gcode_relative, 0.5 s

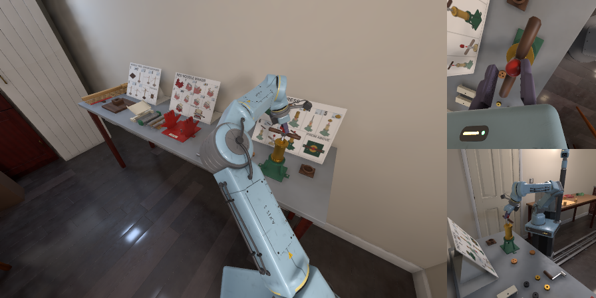R 610 6 264, 8 -45 -89, -98 -17 0, 36. Base. Camera 24 195 641, 75 9 -65, 12 -99 0

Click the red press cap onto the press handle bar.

G91 G1 X-8.1 Y3.1 Z15.5
